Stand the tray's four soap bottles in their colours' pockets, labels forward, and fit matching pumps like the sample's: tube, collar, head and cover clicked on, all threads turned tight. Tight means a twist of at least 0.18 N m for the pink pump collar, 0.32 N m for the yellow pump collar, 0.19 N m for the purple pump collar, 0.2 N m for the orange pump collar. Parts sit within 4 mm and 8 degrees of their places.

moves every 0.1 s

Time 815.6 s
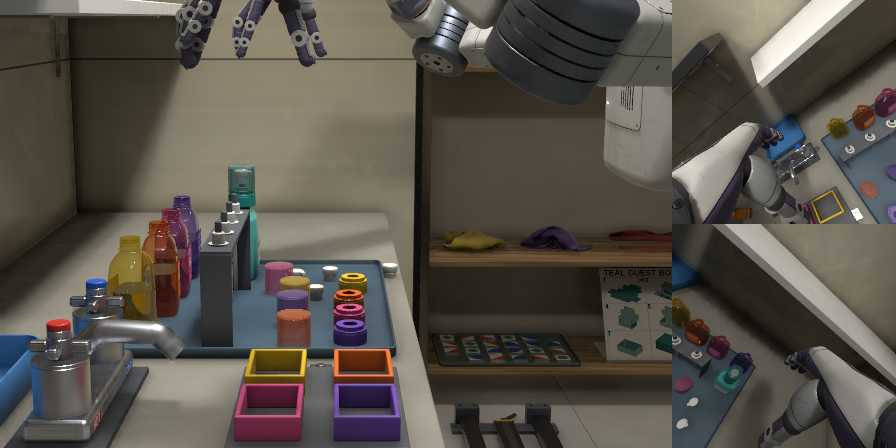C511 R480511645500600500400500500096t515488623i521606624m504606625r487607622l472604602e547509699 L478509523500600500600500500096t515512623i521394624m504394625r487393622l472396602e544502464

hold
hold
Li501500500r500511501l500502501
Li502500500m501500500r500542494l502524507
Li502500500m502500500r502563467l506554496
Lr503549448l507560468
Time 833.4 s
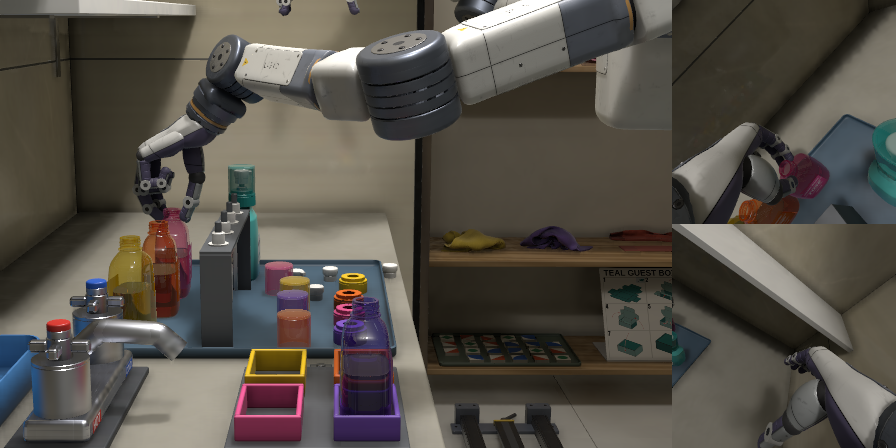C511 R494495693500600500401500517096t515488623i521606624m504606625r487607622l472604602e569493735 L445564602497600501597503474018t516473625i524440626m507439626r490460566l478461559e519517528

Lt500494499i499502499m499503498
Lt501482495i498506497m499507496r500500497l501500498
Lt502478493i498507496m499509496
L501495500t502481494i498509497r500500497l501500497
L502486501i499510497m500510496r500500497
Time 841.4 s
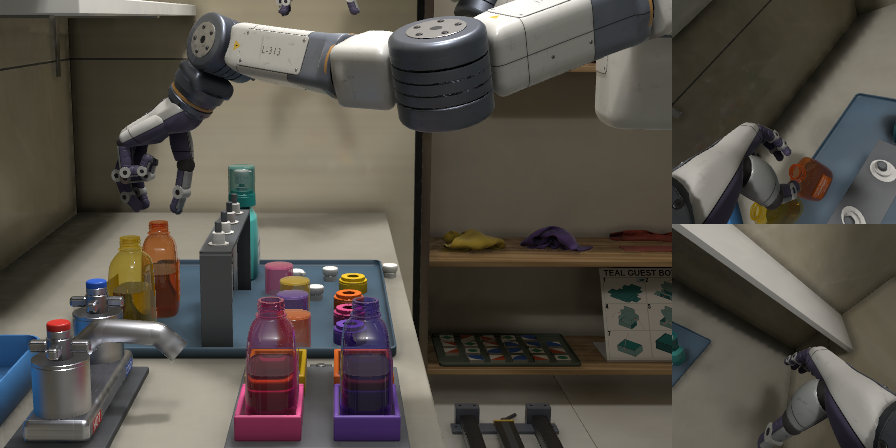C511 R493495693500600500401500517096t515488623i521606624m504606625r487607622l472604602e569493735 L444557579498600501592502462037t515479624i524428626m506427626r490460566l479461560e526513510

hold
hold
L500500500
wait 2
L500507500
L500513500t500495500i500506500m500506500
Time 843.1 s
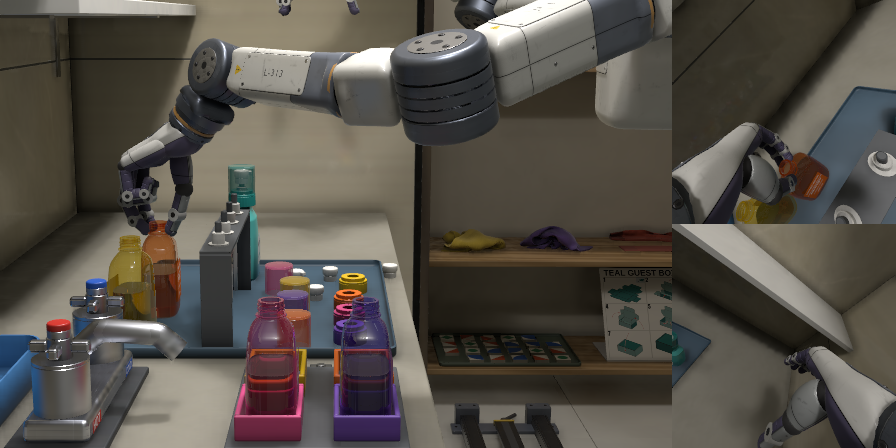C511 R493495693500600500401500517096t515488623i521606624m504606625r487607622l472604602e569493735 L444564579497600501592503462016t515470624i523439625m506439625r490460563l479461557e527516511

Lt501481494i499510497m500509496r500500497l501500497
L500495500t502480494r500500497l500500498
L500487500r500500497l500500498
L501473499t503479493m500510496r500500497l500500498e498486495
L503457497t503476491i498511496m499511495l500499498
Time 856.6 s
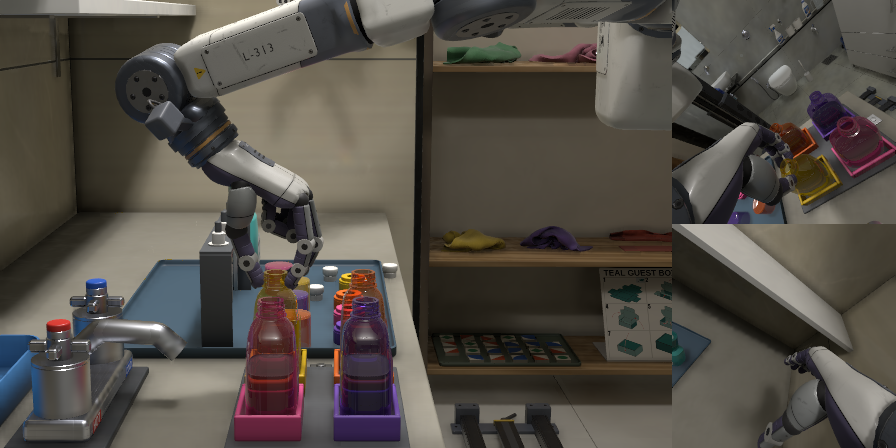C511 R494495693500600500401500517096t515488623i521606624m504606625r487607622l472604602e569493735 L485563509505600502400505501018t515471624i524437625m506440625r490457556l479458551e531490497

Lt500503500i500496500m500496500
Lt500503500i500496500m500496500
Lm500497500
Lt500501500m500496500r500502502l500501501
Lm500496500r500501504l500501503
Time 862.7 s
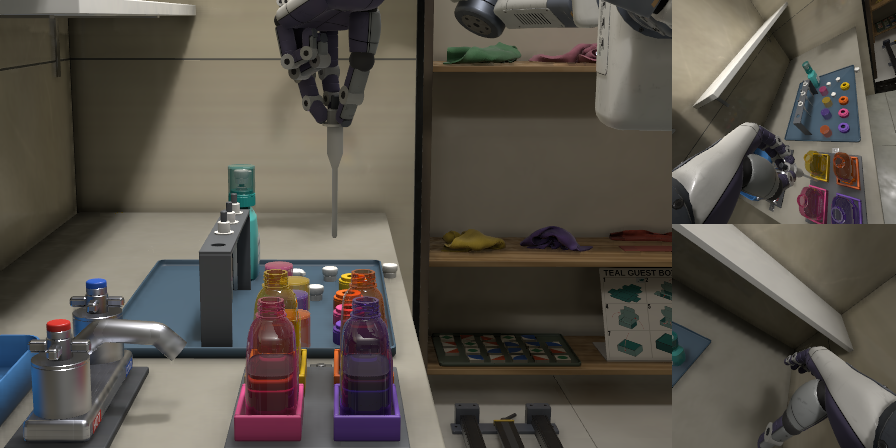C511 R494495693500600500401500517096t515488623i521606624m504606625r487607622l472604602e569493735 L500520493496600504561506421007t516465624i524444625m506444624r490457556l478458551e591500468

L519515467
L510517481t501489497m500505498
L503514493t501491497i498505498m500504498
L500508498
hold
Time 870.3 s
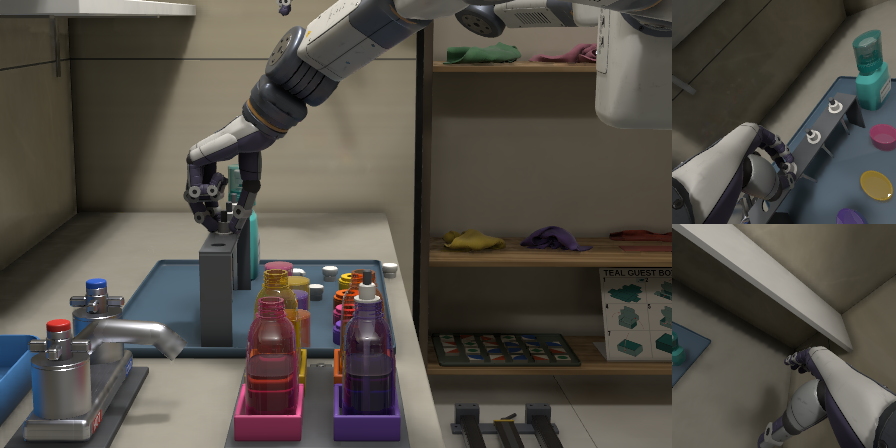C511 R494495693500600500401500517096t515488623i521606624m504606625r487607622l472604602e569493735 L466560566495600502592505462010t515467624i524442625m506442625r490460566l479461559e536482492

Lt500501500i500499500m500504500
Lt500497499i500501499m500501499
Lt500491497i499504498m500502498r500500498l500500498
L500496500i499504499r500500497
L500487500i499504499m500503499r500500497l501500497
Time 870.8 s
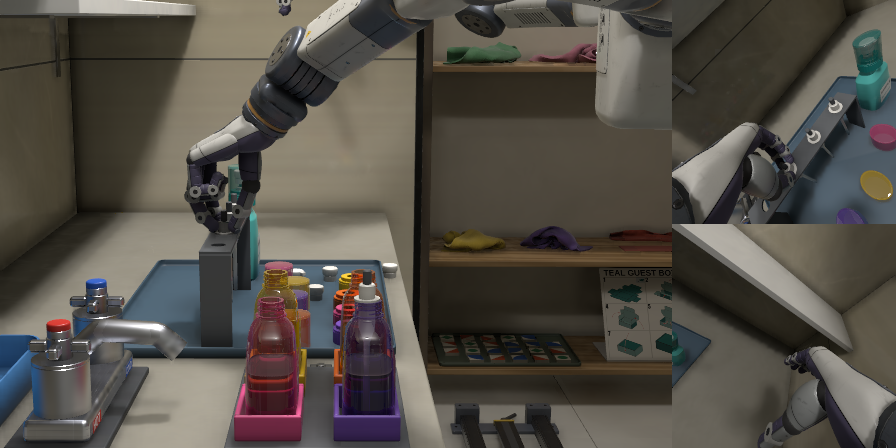C511 R494495693500600500401500517096t515488623i521606624m504606625r487607622l472604602e569493735 L466560566495600502592505462008t515466624i524442625m506443625r490460565l479461558e536482492

L500472500t501492498m500504499r500500497
L500456500i499505499r500500497l501499498e508480496
L500442500t501491498m500505498r500500497l500500498e510475496
L500434500t501491497i499505498r500500497l500500498e511474496
L501434497e512479495
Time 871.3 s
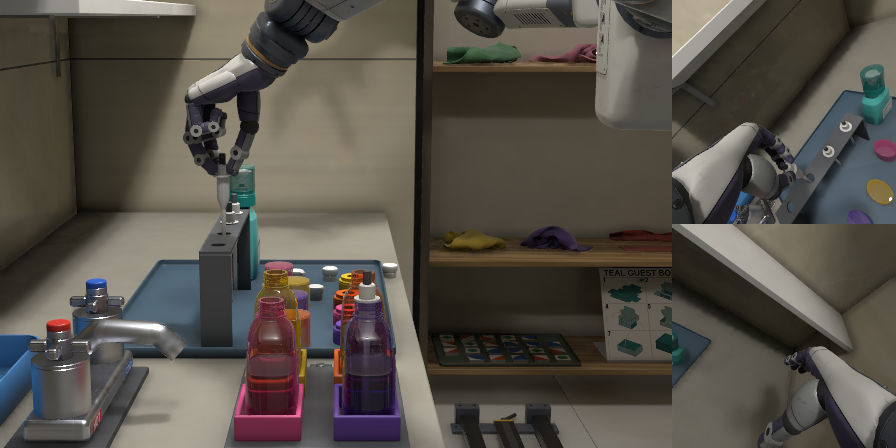C511 R494495693500600500401500517096t515488623i521606624m504606625r487607622l472604602e569493735 L466539566495600502592506462007t515465624i523443625m506443625r490460560l479460554e540474490

L502441491t501490497r500499497l500499498e514483493
L505450478l500499498
L508461464
L511473449r499499499l500499499
L513484439l500499499
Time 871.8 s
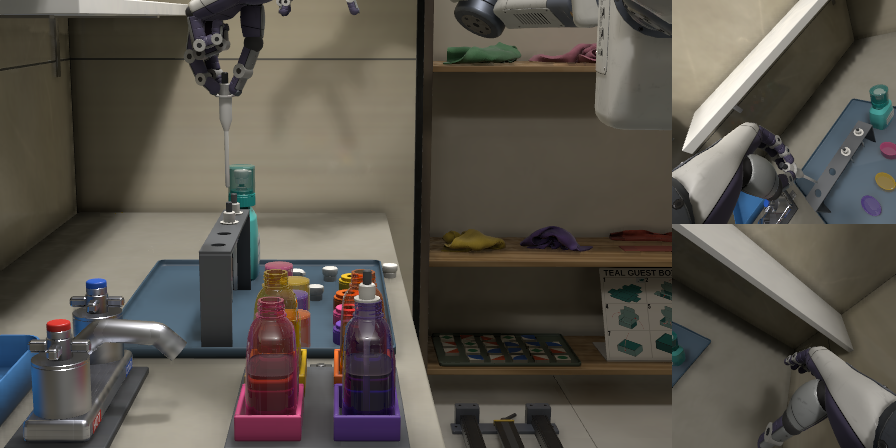C511 R493495693500600500401500517096t515488623i521606624m504606625r487607622l472604602e569493735 L468518557495600502592506462007t515465624i523443625m506443625r490459557l479459552e551471483

L515493433
L515499432r500498499
L516504431
L515506431
L515507431
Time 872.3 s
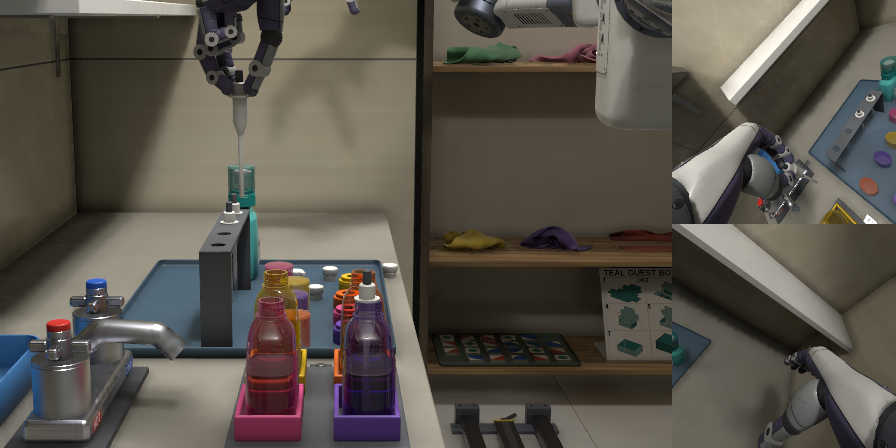C511 R493495693500600500401500517096t515488623i521606624m504606625r487607622l472604602e569493735 L475516525495600502592506462007t515465624i523443625m506443625r490457556l478458551e571485471

L515508432
L515509433
L515510433e525521497
L514511439e520518498
L511513449e515515499
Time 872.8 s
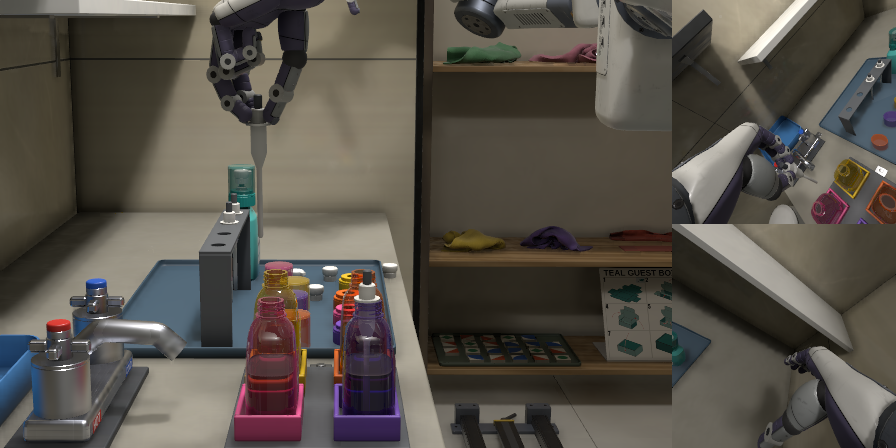C511 R494495693500600500401500517096t515488623i521606624m504606625r487607622l472604602e569493735 L482520493495600502592506462007t515465624i523443625m506443625r490457556l478458551e585495469

L508515465e509510500
L504517482
L501513494
L500508499
hold
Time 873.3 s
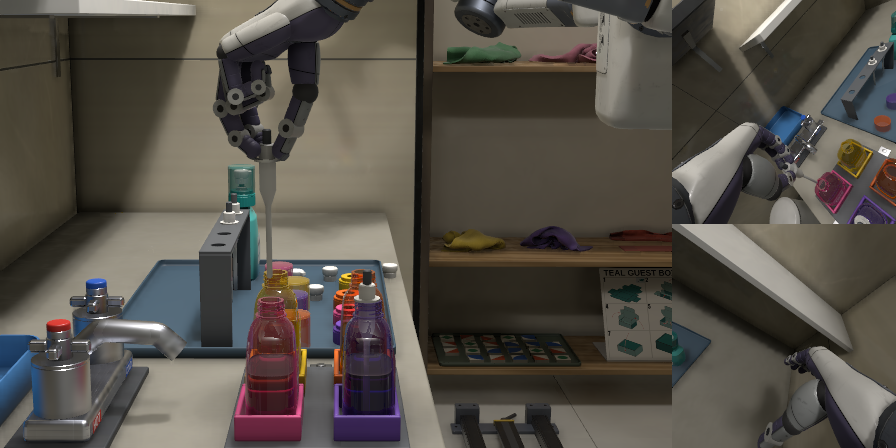C511 R494495693500600500401500517096t515488623i521606624m504606625r487607622l472604602e569493735 L485526481495600502592506462007t515465624i523443625m506443625r490457556l478458551e588498468

hold
hold
hold
L501506501
L502513502
L502526501
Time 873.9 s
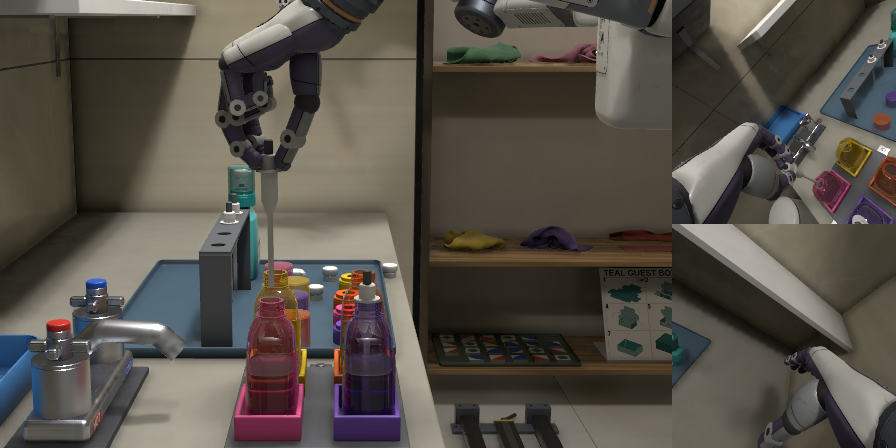C511 R493495693500600500401500517096t515488623i521606624m504606625r487607622l472604602e569493735 L485530482495600502592505462007t515465624i523443625m506443625r490457556l478458551e588499468

L501534500
L501541500
L500540500
L500533500
L500525499
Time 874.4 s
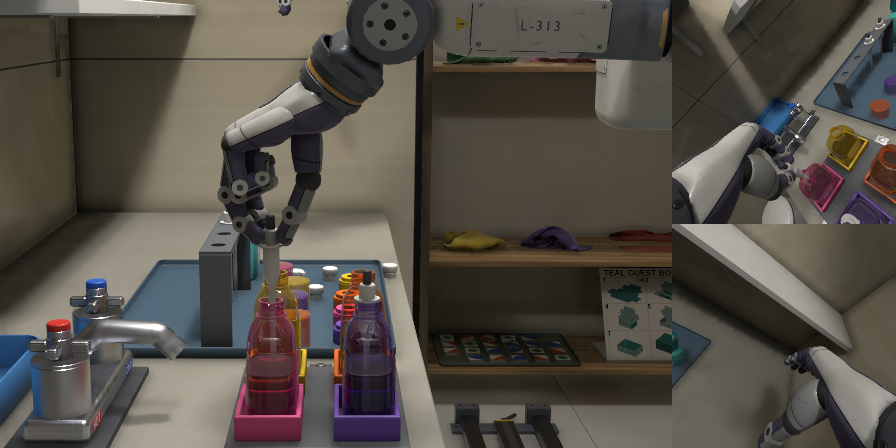C511 R493495693500600500401500517096t515488623i521606624m504606625r487607622l472604602e569493735 L485547481495600502592505462007t515465624i523443625m506443625r490457556l478458551e590499468

L500519500
L500518500
L500518500t502490497i499506498m499506497
L500518500
L500516500e498493499
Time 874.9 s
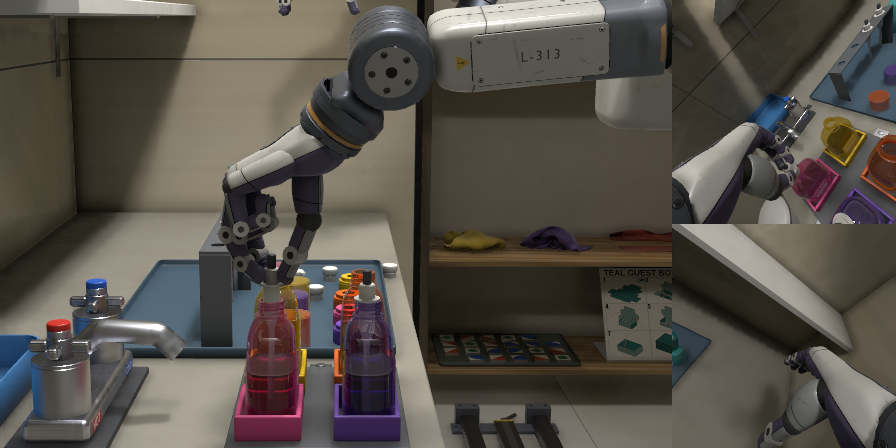C511 R494495693500600500401500517096t515488623i521606624m504606625r487607622l472604602e569493735 L485555481495600502592505462007t516465624i524443625m506444625r490457556l478458551e590499468

L500514500t501489497m500504498
hold
L500503500
Lt501489496
Lm500505498
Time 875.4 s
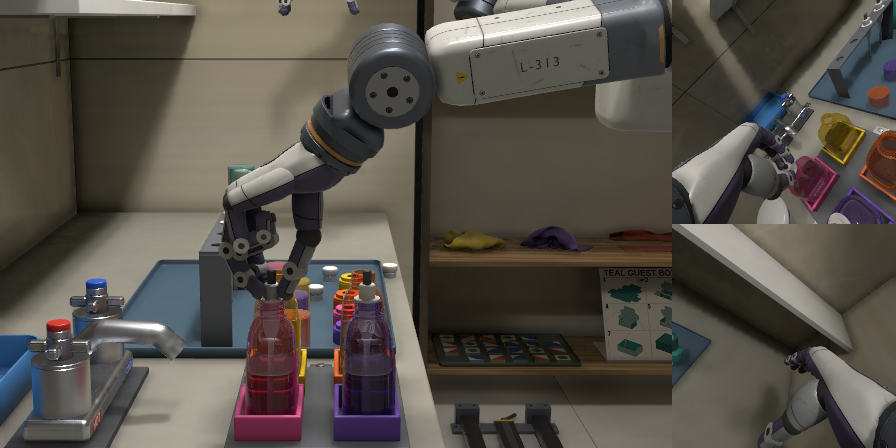C511 R493495693500600500401500517096t515488623i521606624m504606625r487607622l472604602e569493735 L485558481495600502592506462007t516465624i524443625m506444624r490457556l478458551e589497468

Lt501488496i499507498
Lt500494498i499503499m500502499
Lt500500501i499500500m499500500
Lt500502500i500498500m500498500
Lt500504500i500496500m500496500
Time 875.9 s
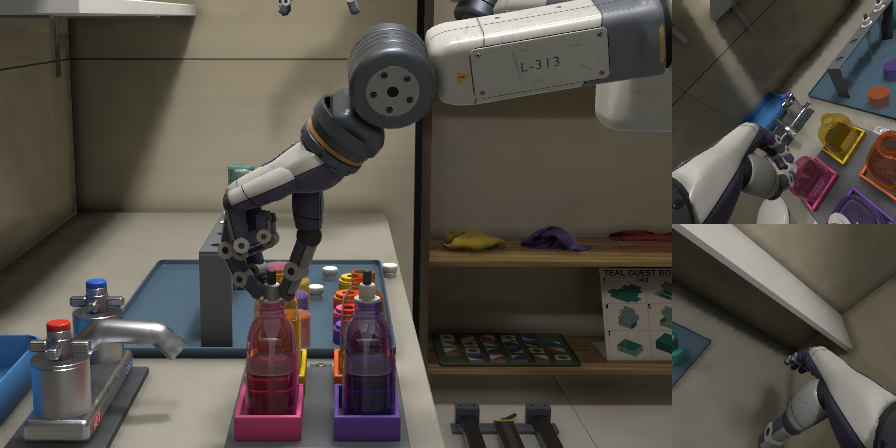C511 R494495693500600500401500517096t515488623i521606624m504606625r487607622l472604602e569493735 L485558482495600502592506462010t516467624i524441625m506442625r490457556l478458551e589497468

hold
hold
Li500498500m500497500r500502503l501502502
Lr500501503l501503503
L500495500t500505500i500494500m501493500r500502506l500502505
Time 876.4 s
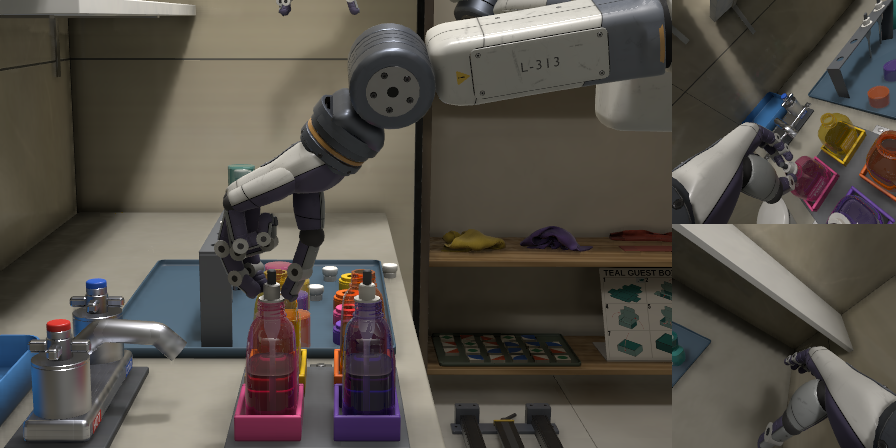C511 R494495693500600500401500517096t515488623i521606624m504606625r487607622l472604602e569493735 L485558481495600502592506462018t516470624i524437625m506437625r490458559l479461554e589497468

L501486500r500501504
L501474501t499504500l500500503
L501464505r500500502
L499462516r500500502l501500502
L496468531r500500502
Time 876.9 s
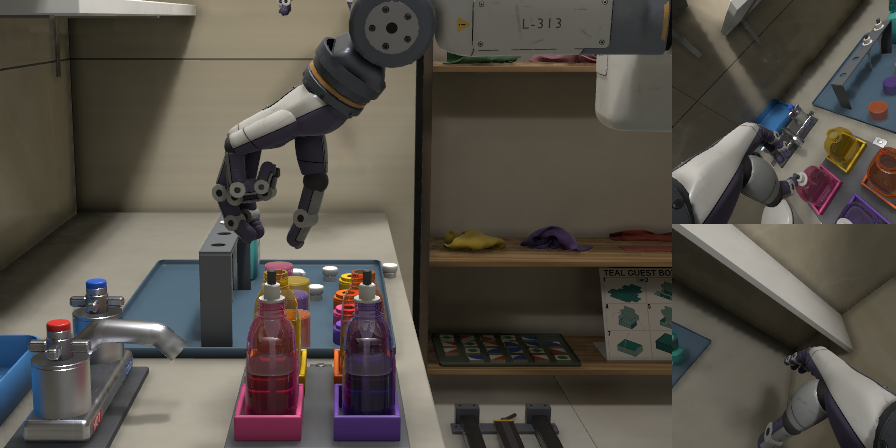C511 R494495693500600500401500517096t515488623i521606624m504606625r487607622l472604602e569493735 L486546483495600502592506462028t515474624i524432625m507432625r490459563l478461558e591497468

L492478548r500500502l501500502
L488487562l500500501
L486495570r500500501
L486500573r500501501
L486503573
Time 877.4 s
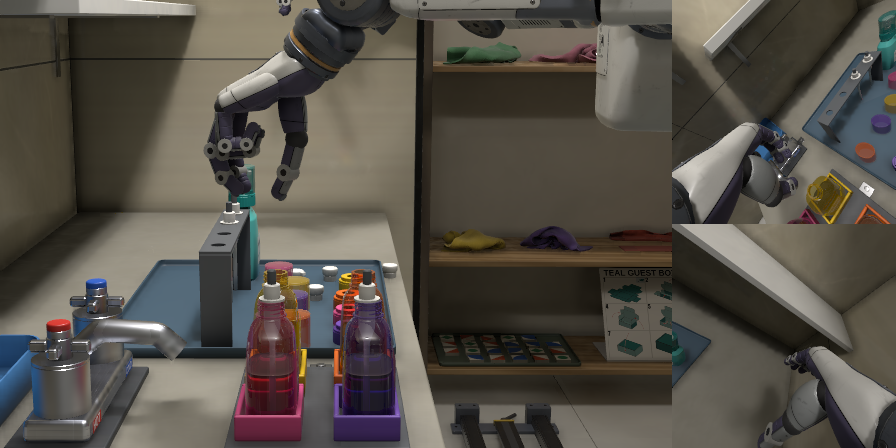C511 R494495693500600500401500517096t515488623i521606624m504606625r487607622l472604602e569493735 L480540515495600502592505462028t515474624i524432625m507432625r490460566l479461559e581492469

L486504572e455481512
L486505572e452479515
L486506572e446477521
L486507572e444479526
L485507572e442480533
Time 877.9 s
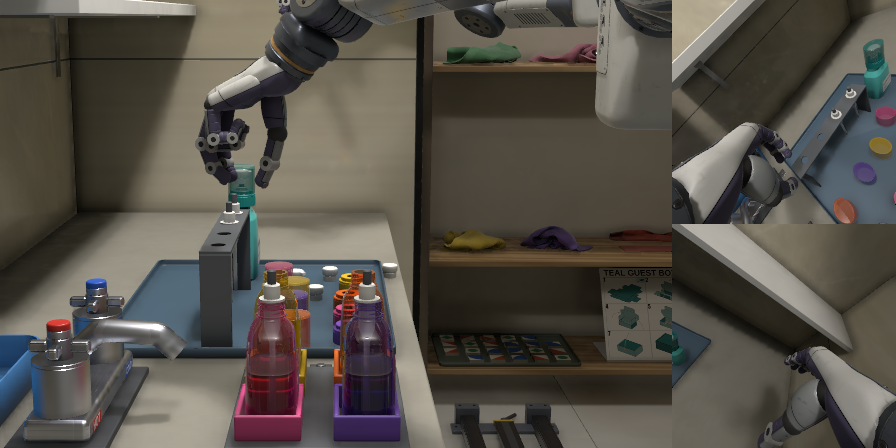C511 R494495693500600500401500517096t515488623i521606624m504606625r487607622l472604602e569493735 L474543548495600502592505462028t515474624i524432625m507432625r490460566l479461559e557482477

L486508572
L485509571500500500500
L487511566
L488514556
L492516539e472502530
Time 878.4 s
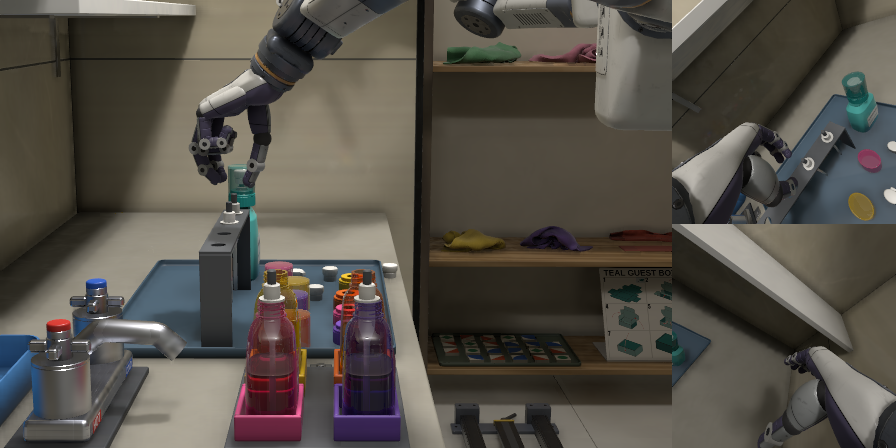C511 R493495693500600500401500517096t515488623i521606624m504606625r487607622l472604602e569493735 L468548579496600501592505462028t515474624i524432625m507432625r490460566l479461559e533478496

L495516521e484503518
L498513507
hold
L500502499
hold
hold
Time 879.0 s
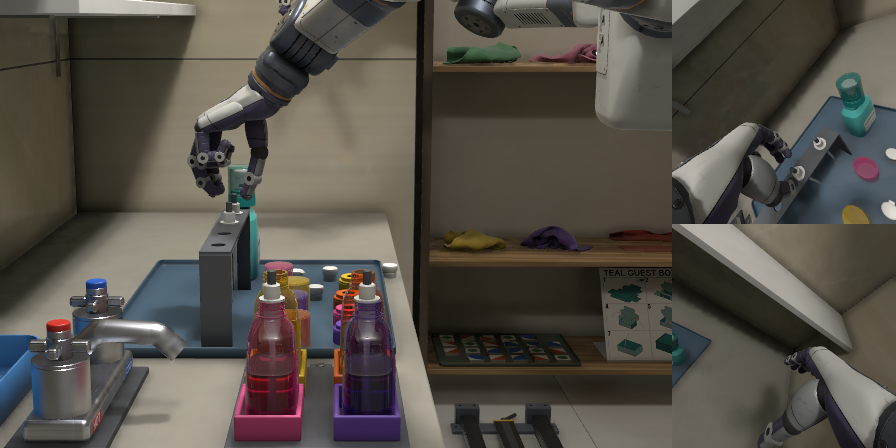C511 R493495693500600500401500517096t515488623i521606624m504606625r487607622l472604602e569493735 L467552582495600502592505462028t515474624i524432625m507432625r490460566l479461559e528480501

hold
hold
L499508499
L499515499t500495500i500505500m500504500
L499521500
L499520500i500505500m500504500
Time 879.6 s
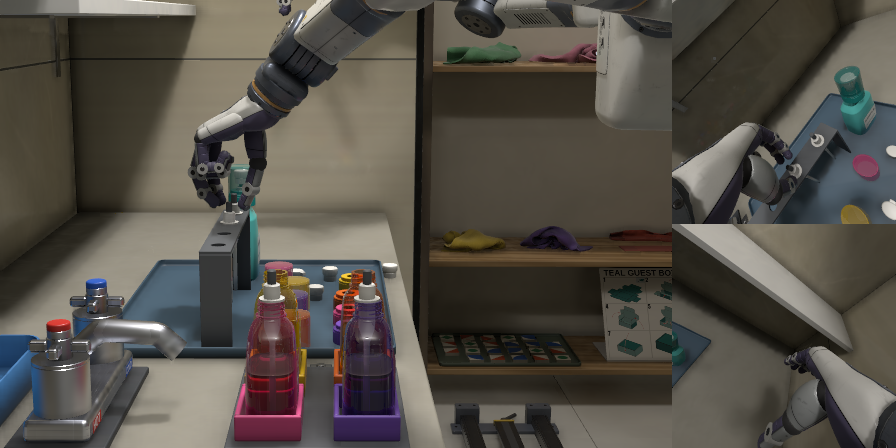C511 R494495693500600500401500517096t515488623i521606624m504606625r487607622l472604602e569493735 L467557582495600502592505462021t515471624i524436625m507435625r490460566l479461559e528482502

L499514500t500496500i500505500m500504500
Li500505500m500504500
Lt500496500i500505500m500504500
Lt500496500i500505500m500504500
Lt500496500i500506500m500504500
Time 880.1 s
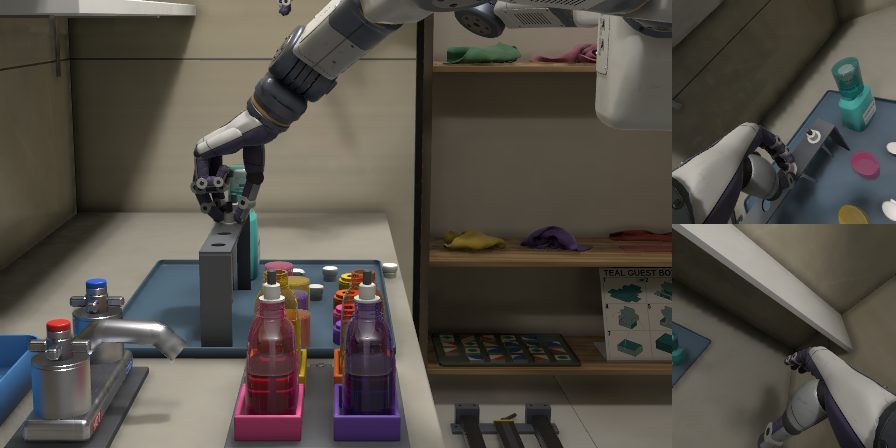C511 R494495693500600500401500517096t515488623i521606624m504606625r487607622l472604602e569493735 L466560582495600502592505462011t515467625i524442626m507441625r490460566l479461559e527484502

Lt500501500i500500499m500504501
Lt500498499i499503499m499500500
Lt501491497i499505498m499502498r500500499
Lt502486496i499507498m500503498r500500497l501500497
Lt501488497i499506498
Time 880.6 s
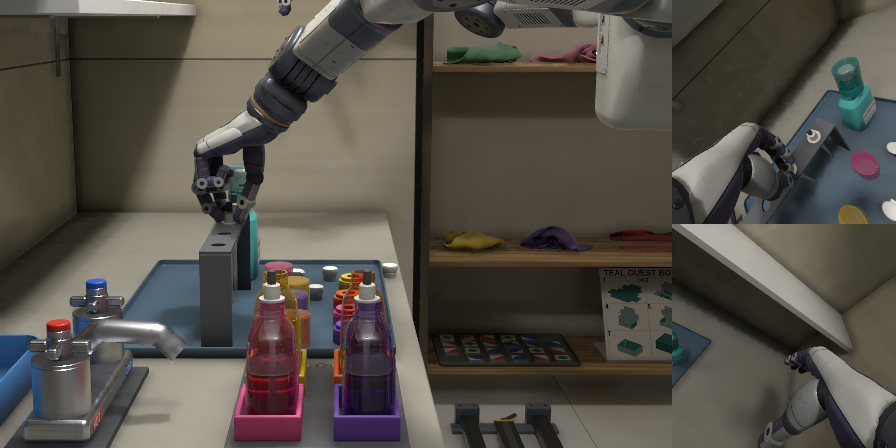C511 R494495693500600500401500517096t515488623i521606624m504606625r487607622l472604602e569493735 L466560582495600502592505462008t515466624i524444626m506443625r490460565l479461559e527484502

L500499500r500500497
L500492500i498507498r500500497l501499497
L500481500t502489497m499505498r500500497
L500464501r500500497l500500498e506480495
L500449501r500500497l500500498e507474496
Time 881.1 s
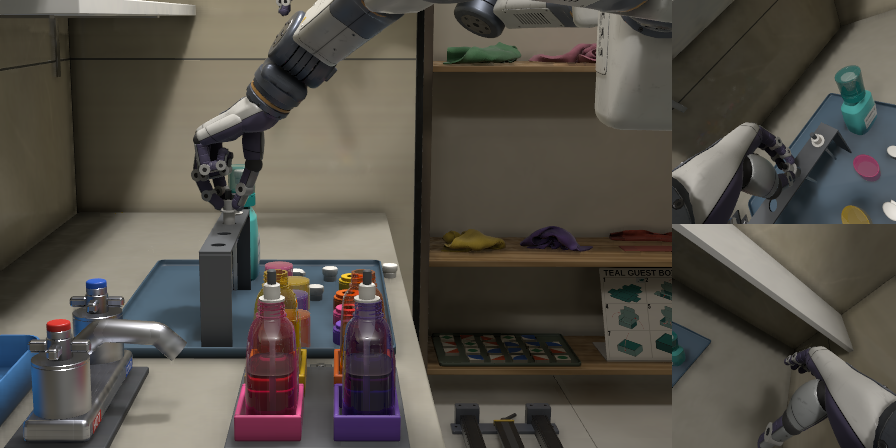C511 R493495693500600500401500517096t515488623i521606624m504606625r487607622l472604602e569493735 L466554582495600502592505462007t514465624i524444626m506443625r490460560l479460554e528481501

L500438500e509470496
L500434499e511472494
L503439495t502488496r500499498l500499499e513476492
L507447489i498508497e516481488
L514460476l500499499e523491479
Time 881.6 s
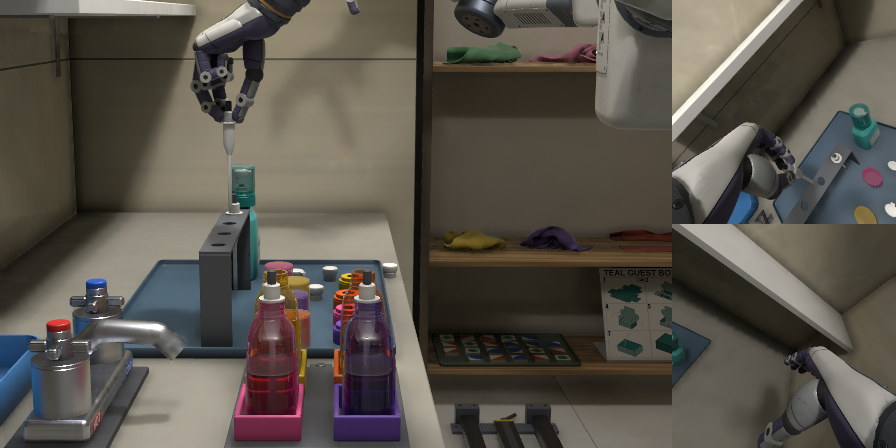C511 R493495693500600500401500517096t515488623i521606624m504606625r487607622l472604602e569493735 L467526580495600502592505462007t514465624i524444626m506443625r491460557l479460552e534469498

L520470464t502488496r499498499l500499499e532499469
L526481451e542508461
L529489443t503486495m500505497
L531497439r500499499
L532500439i498509497
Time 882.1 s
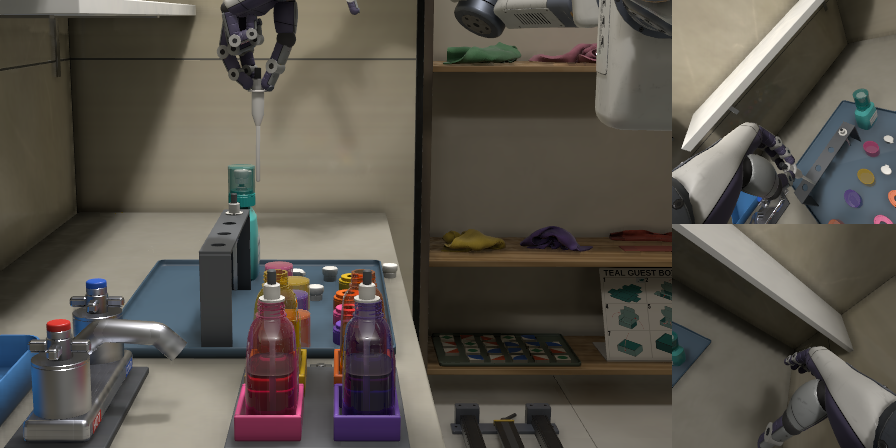C511 R494495693500600500401500517096t515488623i521606624m504606625r487607622l472604602e569493735 L479517558495600502592506462006t514465624i524444626m506443624r490458556l478459551e553474481

L532503439
L533504439
L533505439
L533505440
L533508441e557541494
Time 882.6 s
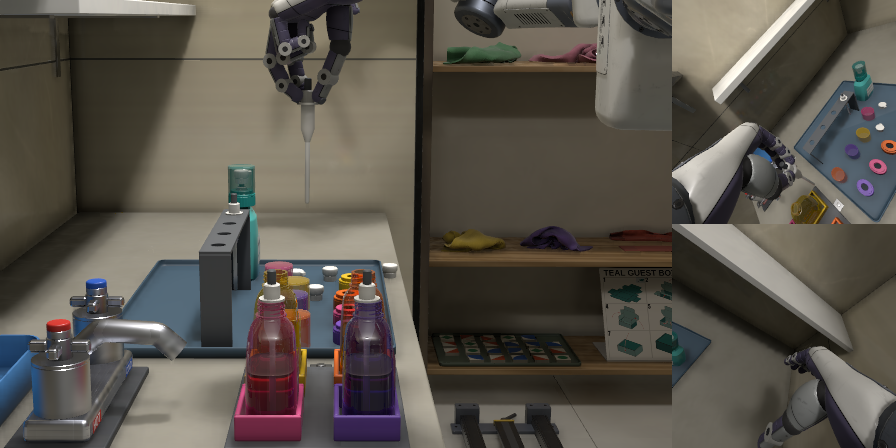C511 R494495693500600500401500517096t515488623i521606624m504606625r487607622l472604602e569493735 L494519529495600502592506462006t514464624i524444626m506443624r490457556l478459551e582492469

L532510443e552541500
L528513452
L522515463
L513516479
L506515490
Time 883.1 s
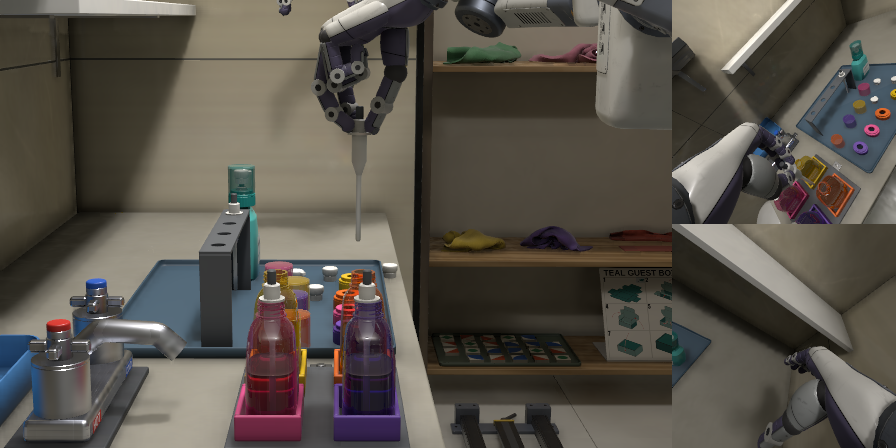C511 R494495693500600500401500517096t515488623i521606624m504606625r487607622l472604602e569493735 L506525509495600502592506462006t514465624i524444626m506443624r490457556l478459551e602507470

L501510498
hold
hold
hold
hold
L501505500503500499500
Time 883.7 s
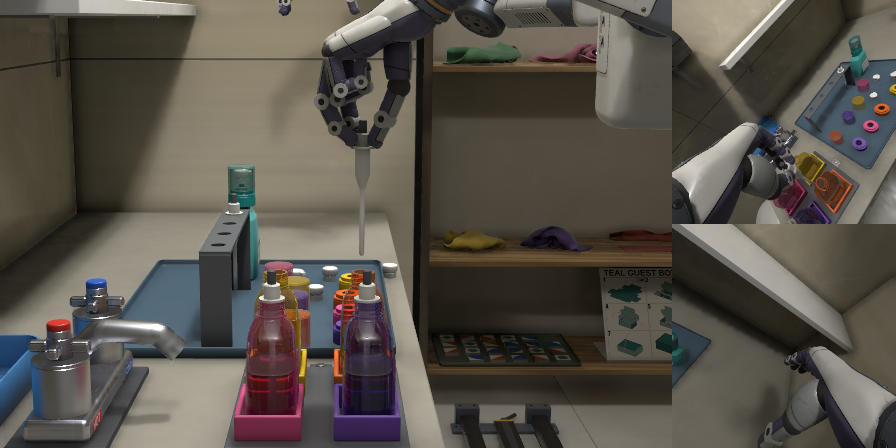C511 R494495693500600500401500517096t515488623i521606624m504606625r487607622l472604602e569493735 L507527508495600502592505462006t514465624i524444626m506443624r490457556l478459551e603507470

L502512500506500499500
L502524500506500500500e510510504
L501534500t502487496i498510496m500505498e512510504
L500540500501500500500e511507503
L500541500e509504502
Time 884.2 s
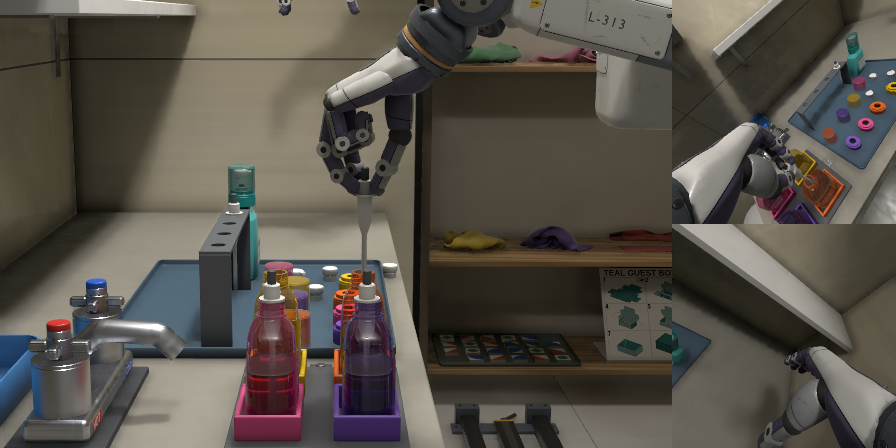C511 R494495693500600500401500517096t515488623i521606624m504606625r487607622l472604602e569493735 L507539508496600508592507462006t514465624i524445626m506443624r490457556l478459551e607510471

L500534500
L500526499
L500520500
L500518500
L500518500
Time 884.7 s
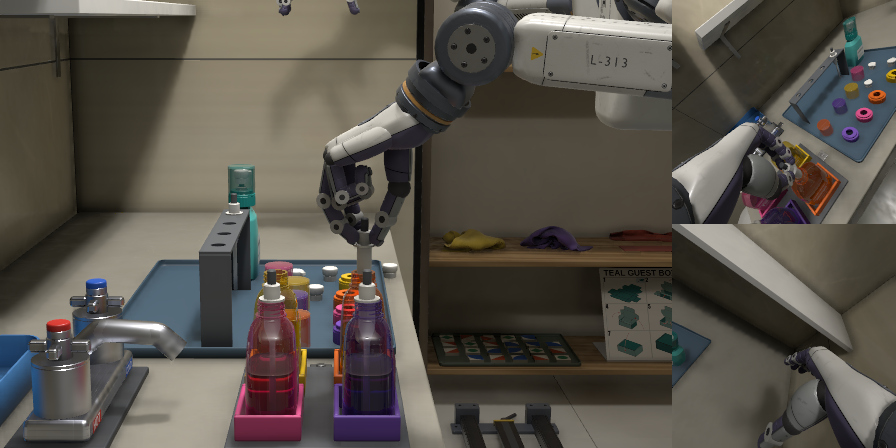C511 R494495693500600500401500517096t515488623i521606624m504606625r487607622l472604602e569493735 L507551508496600508592507462006t514465624i524445626m506443624r490457556l478459551e609511471

L500518500e502504501
L500516500
L500514500
hold
L501504500
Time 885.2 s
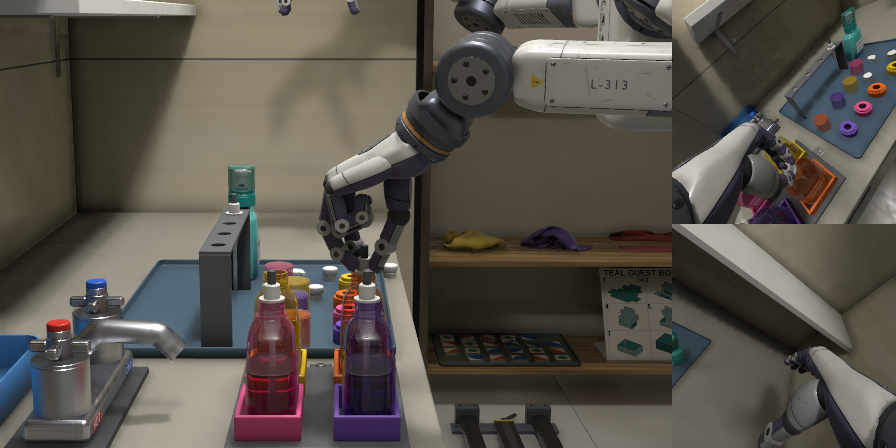C511 R494495693500600500401500517096t515488623i521606624m504606625r487607622l472604602e569493735 L507558508496600508592507462006t514465624i524445626m506443624r490457556l478459551e610512472

hold
L500501500
hold
Lt502493498i499504498m500502499
Lt500499500i500501500m500501500
Lt500502500i500498500m500498500
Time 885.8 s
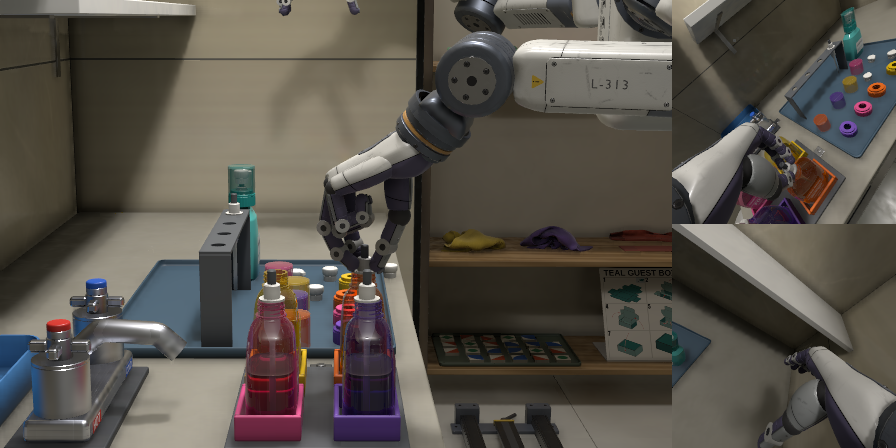C511 R494495693500600500401500517096t515488623i521606624m504606625r487607622l472604602e569493735 L507558508496600508592507462008t514466624i525444626m506442625r490457556l478459551e610512472

Lt500504500i500496500m500496500
Lt500505500i500492500m500494500r500501502l500501501
Lt501505500i500492500m500493501r500502506l501503503
Lt501502500i499496500m500494501r500501504l501502505
Lt501500500m500495501r500501503
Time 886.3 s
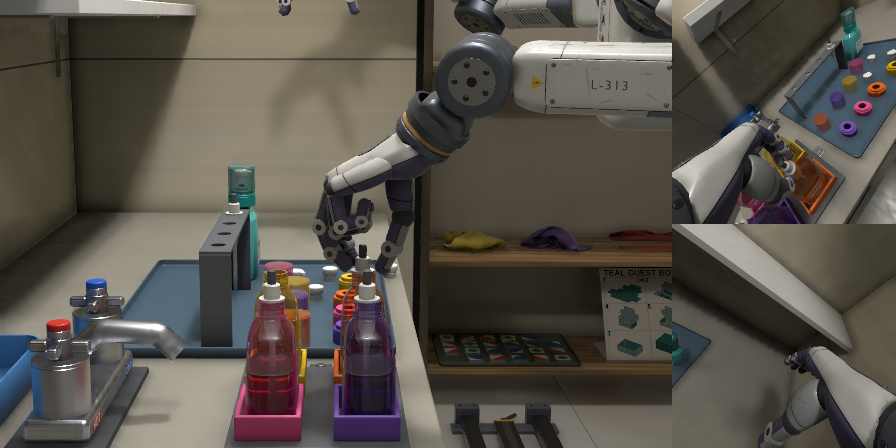C511 R494495693500600500401500517096t515488623i521606624m504606625r487607622l472604602e569493735 L507559508496600508592507462022t514471624i524435626m506434625r490459560l479461555e610512472

L500495500t501503500i500496500m500496500r500501505l500500502
L501486499m500498500l500500502
L500475500t500503500r500500504
L499465502i500499500l500500502e496499499
L495462511e488496497
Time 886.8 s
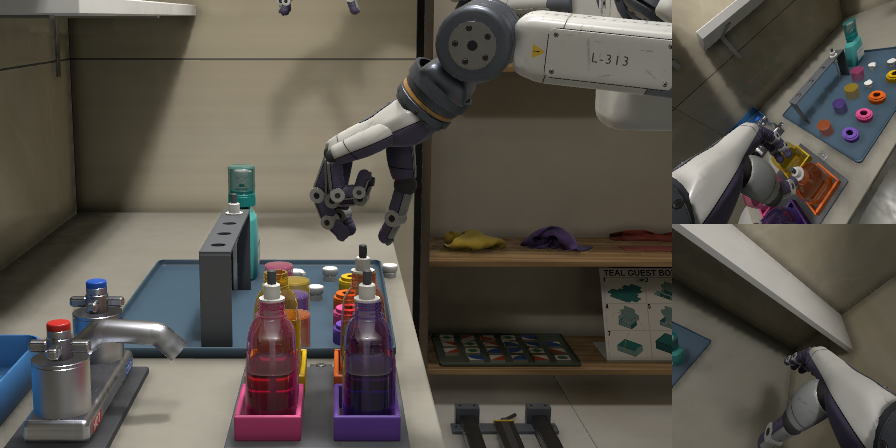C511 R494495693500600500401500517096t515488623i521606624m504606625r487607622l472604602e569493735 L507549509496600508592507462028t515474624i524432626m506431625r490460566l478461558e609511471

L489467524l501500502e477491495
L482478540499500500500
L475487554l500500501
L471495562498500500500
L470500565
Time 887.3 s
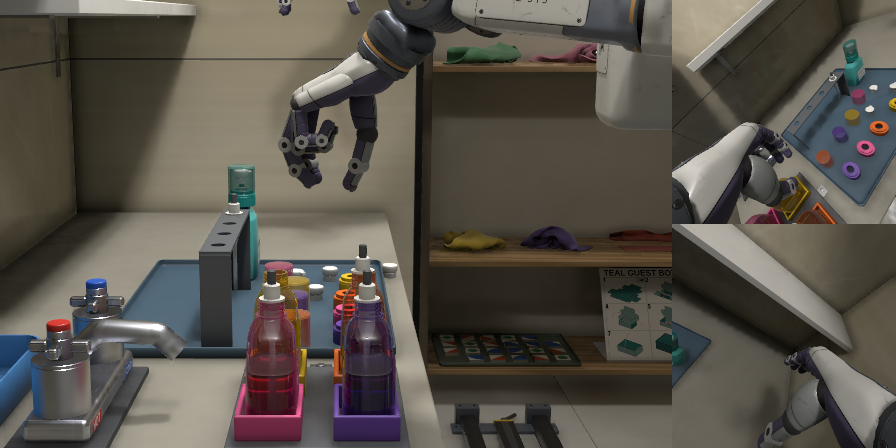C511 R494495693500600500401500517096t515488623i521606624m504606625r487607622l472604602e569493735 L497541530496600506592506462028t515474624i524432626m506431625r490460566l478461559e591500468

L471503566
L471504567499500501500e422458519
L470505567
L470506567499500500500
L470505567
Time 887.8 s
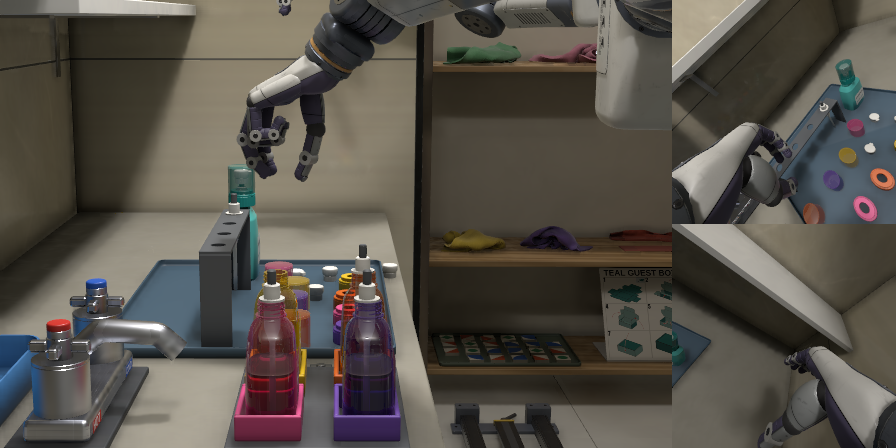C511 R494495693500600500401500517096t515488623i521606624m504606625r487607622l472604602e569493735 L484543561496600504592505462028t515474624i524432626m506431625r490460566l478461559e555481478

L470505566499500500500e433481551
L471506566499500501500e440486554
L470508565e445491559
L473510560499500501500e454497557
L477513550
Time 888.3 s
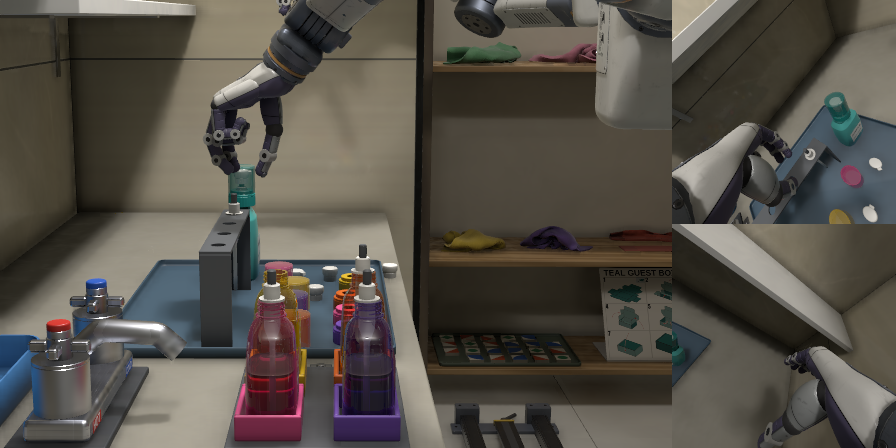C511 R493495693500600500401500517096t515488623i521606624m504606625r487607622l472604602e569493735 L470547591496600502592504462028t515474624i524432626m506431625r490460566l478461559e527475504

L484515535
L491516518
L496513506
hold
hold
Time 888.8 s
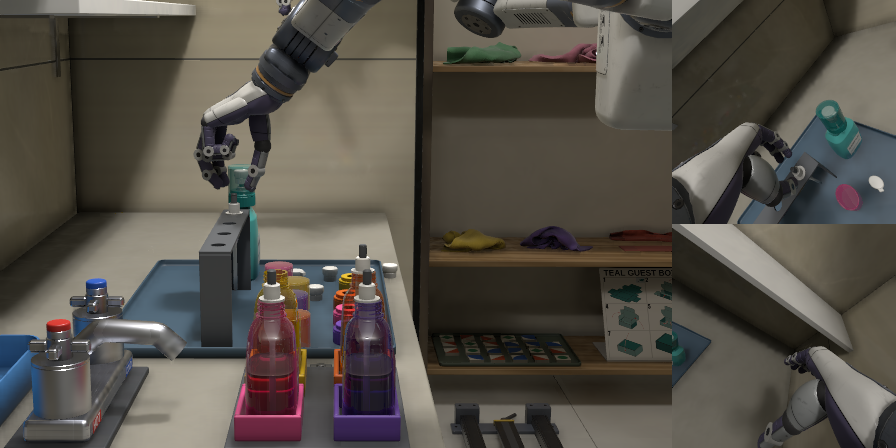C511 R494495693500600500401500517096t515488623i521606624m504606625r487607622l472604602e569493735 L467552598495600502592505462028t515474624i524432626m506431625r490460566l478461559e520478514

hold
hold
hold
hold
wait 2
L500508500
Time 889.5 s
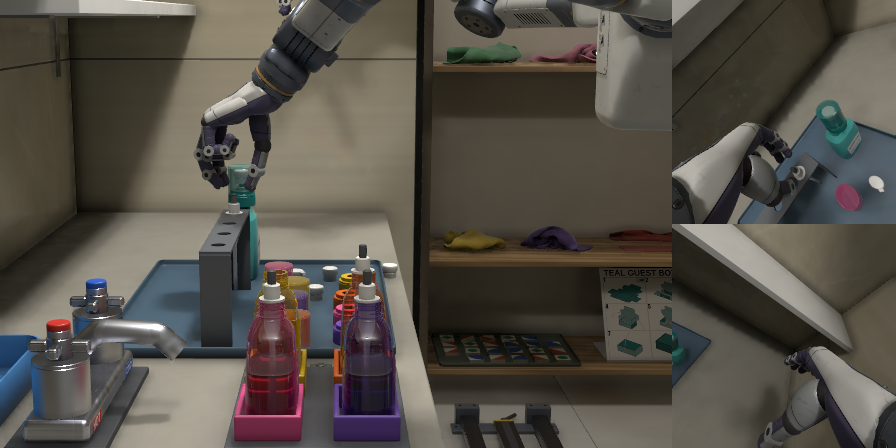C511 R494495693500600500401500517096t515488623i521606624m504606625r487607622l472604602e569493735 L467552598495600502592505462028t515474624i524432626m506431625r490460566l478461559e521478514

L499516500t500495500i500506500m500505500
L499522500
L498520500i500507500m500505500e497509504
L500513500t500496500i500507500m500505500
L500505500t500496500i500507499m500505500
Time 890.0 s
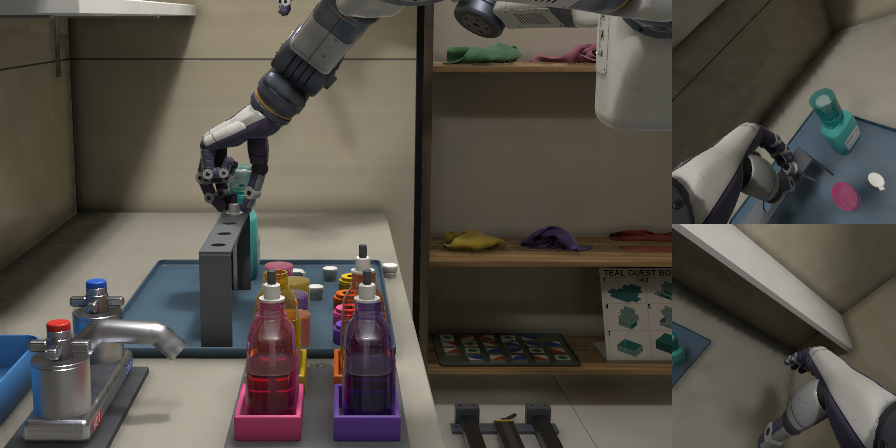C511 R493495693500600500401500517096t515488623i521606624m504606625r487607622l472604602e569493735 L467560598496600502592505462016t515469624i524440626m506438625r490460566l478461559e519482515

Lt500496500i499507499m500505500
Lt500496500i499506500m500505500
Lt500501500i499500500m500505500
Lt500498499i500502499m500501499
L500501500t501491497i499504498m500502498r500500499l501500499
